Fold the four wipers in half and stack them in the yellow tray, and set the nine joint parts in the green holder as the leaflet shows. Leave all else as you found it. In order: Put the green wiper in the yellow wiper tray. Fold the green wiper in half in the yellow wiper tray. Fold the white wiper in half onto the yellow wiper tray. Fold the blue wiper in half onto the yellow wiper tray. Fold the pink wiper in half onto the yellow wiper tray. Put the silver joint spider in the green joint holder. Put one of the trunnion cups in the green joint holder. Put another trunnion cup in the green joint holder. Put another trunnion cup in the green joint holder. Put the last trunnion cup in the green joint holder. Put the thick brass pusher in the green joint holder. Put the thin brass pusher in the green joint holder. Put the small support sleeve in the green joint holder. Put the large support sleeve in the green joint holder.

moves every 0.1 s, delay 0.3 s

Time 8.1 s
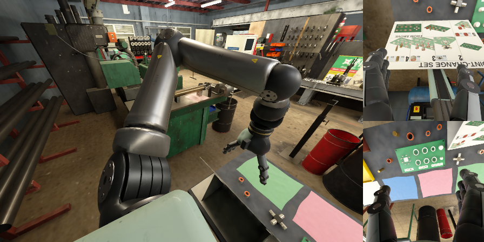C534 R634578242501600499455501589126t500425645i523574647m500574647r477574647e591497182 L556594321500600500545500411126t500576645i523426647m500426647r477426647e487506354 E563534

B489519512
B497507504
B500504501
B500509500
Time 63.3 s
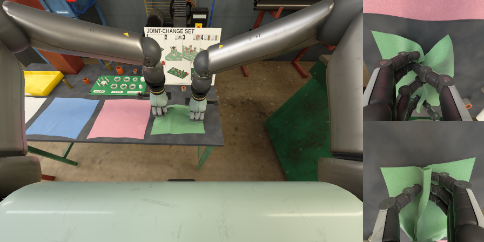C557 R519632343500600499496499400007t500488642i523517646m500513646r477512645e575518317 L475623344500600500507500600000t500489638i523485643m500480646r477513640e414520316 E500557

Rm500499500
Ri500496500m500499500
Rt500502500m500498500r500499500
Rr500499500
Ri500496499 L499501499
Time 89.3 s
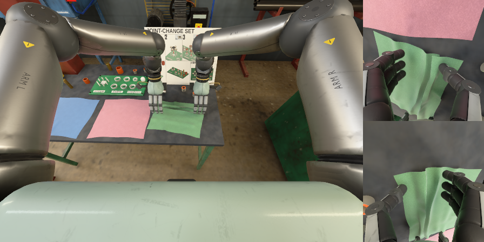C557 R524628357498596471497471404066t500459645i523543646m500543647r477543647e564526321 L468627359499596471503529596064t500539645i523457646m500457647r477457647e431529322 E500557

R501501505t500491501 L500502508t500513500
R501501505 L500502508t500514500
R501501504t500491501 L500503508t500514500
R501502504t500490500 L500503508t500514500
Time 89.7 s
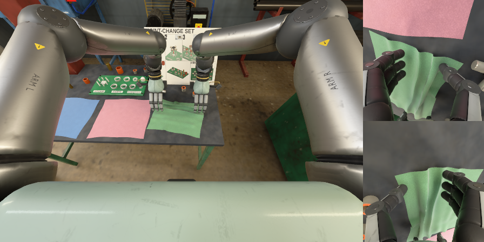C557 R524629359499596471497471404066t500459644i523543646m500543647r477543647e563527322 L468627362499596471503529596064t500539645i523457646m500457647r477457647e434529323 E500557

R502502505t500490500 L500503508t500515500
R502502506t500489500 L500503508t500515500
R501502505 L500503508t500515500
R501502503t500489500 L500504505
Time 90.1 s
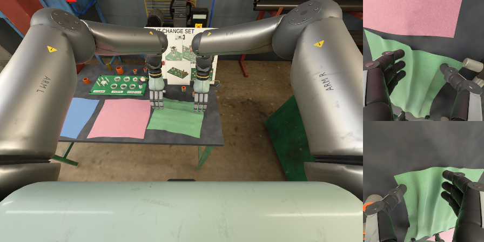C557 R524628361499596471497471404067t500458645i523543646m500543647r477543647e561528322 L468627367499596471503529596067t500542645i523457646m500457647r477457647e439531324 E500557

Rt500488500 Lt500514500
L499504500t500515500
hold
Rt500496500i500498500m500498500r500498500 L499503500t500507500i500502500m500502500r500502500
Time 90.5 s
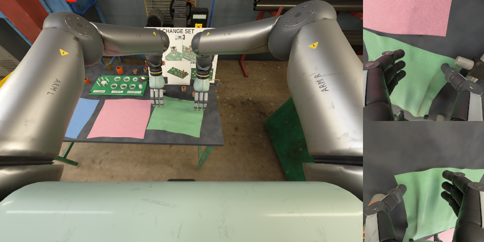C557 R524628363499596471497471404068t500457645i523543646m500543647r477543647e560528322 L468627369499596471503529596068t500543645i523457646m500457647r477457647e442532324 E500557

R501499500t500503500i500495500m500495500r500495500 L499500500t500498500i500505500m500505500r500505500
R501495500t500507500i500491500m500491500r500492500 L499497499t500494500i500509500m500508500r500509500
R500490498t500511500i500489500m500489500r500489500 L499491497t500491500i500511500m500511500r500511500
R500486494t500512500i500489500m500489500r500489500 L500487495t500489500i500511500m500511500r500511500
R500489492502500499500t500503500i500499500m500499500r500498500 L500489493502501500500t500490500i500505500m500505500r500505500
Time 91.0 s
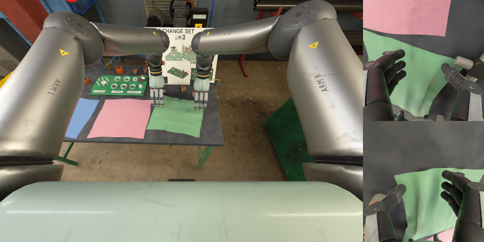C557 R525628363499596471497471404066t500457645i523540646m500540647r477540647e560527322 L468627369499596471503529596066t500543645i523460646m500460647r477460647e442531323 E500557

R500495492504501499500t500506499i500497499m500496499r500496499 L500495492504502500500t500495500i500504500m500504500r500504500
R498499491505502500500t500502500i500498500m500497500r500498500 L500499491505502499500t500499500i500501500m500501500r500501500
R497500489507503500500i500499500m500499500r500499500 L501499490506502499500t500497499i500503499m500504499r500504499
R496500486507503499500t500505499i500498500m500498500r500497500 L501499488507502499500t500498500i500501500m500501500r500501500
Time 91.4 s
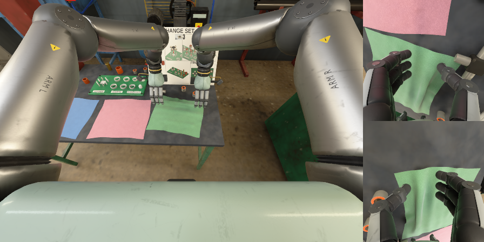C557 R525624361499596472497472404046t500467645i523531647m500531647r477530647e562524320 L468623367499596472504528596047t500534645i523470647m500470647r477470647e439528322 E500557

R495499484507502499500t500502500i500498500r500499500 L502499486508502499500t500497500i500501500m500502500r500501500
R494499484507502500500t500503500m500498500r500498500 L503499485507502499500t500494499i500503500m500503500r500503500
R494500483507503500500t500500501i500499500m500499500r500499500 L503500484507502499500t500499500i500500501m500500499r500499500
R495501483507503499500 L503501484507502499500m500499500r500499500
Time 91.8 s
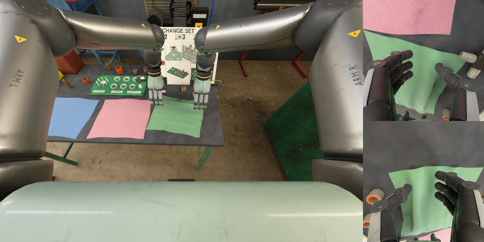C557 R523624356499598482492482402041t500470644i523530646m500529647r477529647e572522318 L468623363499598482508518598041t500531645i523472646m500472647r477472646e425524320 E500557

R494501483507502499500t500499500 L503500485507503499500i500499500
R494501484507502499500 L502500486507503500500
R495501485507502499500r500501500 L502501487507502499500t500501500
R496502487507502499500 L503501489507502499500
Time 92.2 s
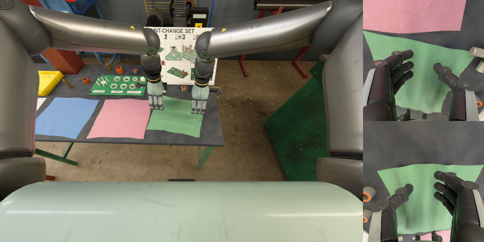C557 R520625350500600493489493401040t500471645i523528646m500528646r477527647e578521317 L470624357500600493511507599038t500528645i523472647m500473646r477472647e417523317 E500557

R496502489506503500500 L502501490507502499500
R497502492506503500500 L501502493506502499500e495497497
R499503495506502500500 L501503495505502499500e497498498
R500505497 L501505497503501500500e499503501
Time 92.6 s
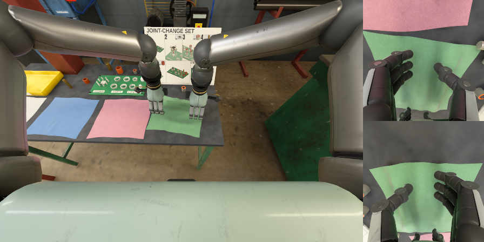C557 R519625345501600503486503401040t500470645i523528646m500528646r477528647e579520317 L471624353501600502515498599040t500529645i523472646m500472647r477472647e413522316 E500557

R500508498 L500508498
R500509499 L500509499
R500507499 L500507499
hold
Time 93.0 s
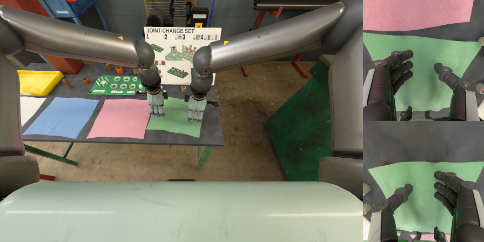C557 R518627343501599510483510402040t500470645i523528646m500528646r477528647e579521317 L471626351502600509517490598040t500529645i523472646m500472647r477472647e411521315 E500557

hold
hold
R501501499 L500500499501501500500
R501502499500500499500 L500502499
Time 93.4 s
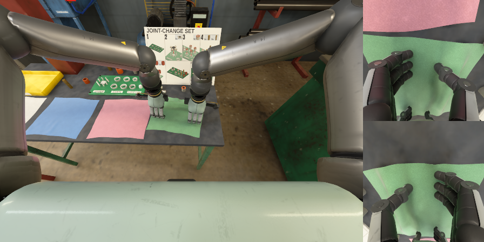C557 R518630343501600510483510402040t500470645i523528646m500528646r477528647e579522317 L471629351502600509517491598040t500529645i523472646m500472647r477472647e411523316 E500557

R501502499
R500502499 L500501498
hold
hold
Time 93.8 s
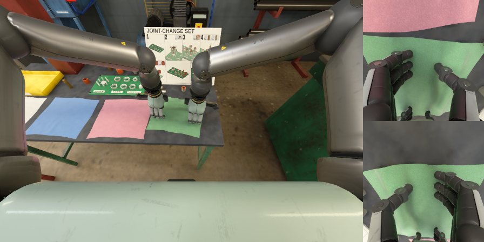C557 R518631343502599510483510402040t500470645i523528646m500528646r477528647e578523318 L471630351502599510518490598040t500529645i523472646m500472647r477472647e411524316 E500557

hold
R501501502 L500501502
R501501505i500500501 L501501505
R502501507r500499500 L501501507
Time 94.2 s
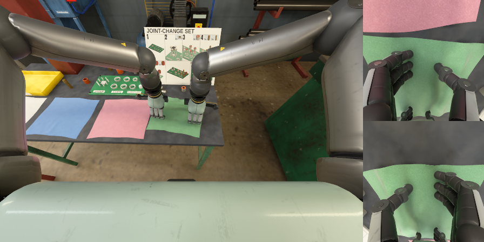C557 R518631343502600510483510402040t500470645i523528646m500528646r477528646e578523318 L471630351502599510518490598039t500529645i523473646m500473646r477472646e411524316 E500557

R502501508 L501501508r500501500
R502502508i500497500 L501501508m500503500
R502502508i500494500 L502501508m500505500
R502502508i500492499 L502501508m500506500
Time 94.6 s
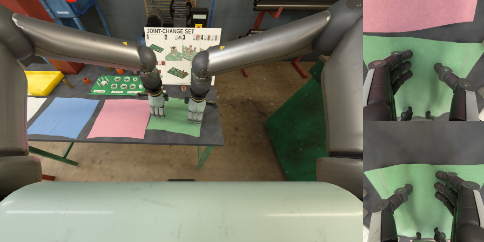C557 R518631345502600509483509402040t500470645i523532647m500528646r477529647e578523319 L471630353502600510518490598044t500529645i523472646m500468647r477471647e412524317 E500557

R502502508i500490499 L502501508m500507500
R503502508i500490499 L501502508m500508499
R503502508i500491499 L501502508
R502502508i500492499 L502502508m500509499
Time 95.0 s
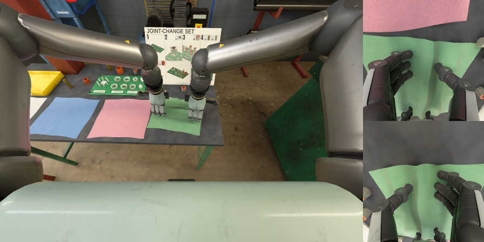C557 R519631348502600509483509402040t500470645i523532647m500528646r477528646e578524319 L472630356502600509518491598044t500529645i523472646m500468647r477472647e414525318 E500557

R502501508 L502501508
R502501508 L502501508
R502501507i500503500 L501501507m500499500
Ri500505500r500496500 L501501505m500496500
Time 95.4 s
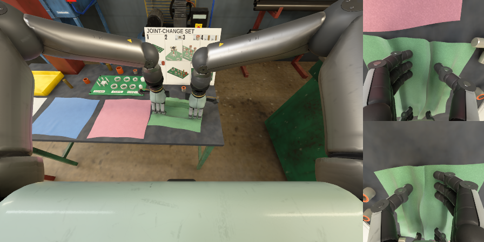C557 R519631351502600509483509402040t500470645i523524646m500528646r477530646e577524319 L472630359502600509518491598037t500529645i523471646m500475646r477471647e415525318 E500557

Ri500505501r500495500 Li500504500
Rr500494500 Li500506500
Rr500493500 Li500507500
Ri500501500r500492500 Li500508500
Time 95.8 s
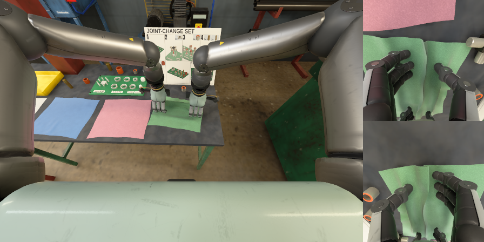C557 R520631353502600509483509402040t500470645i523526646m500528646r477532647e578524319 L473630361501600509518491598039t500529645i523468647m500473646r477472647e416525319 E500557

R500499501 L500499501
R500496500e497495499 L500496500i500509499
R499495495i500501500r500498500 L500495496i500504499
R499496489r500502500 L499496490i500499500
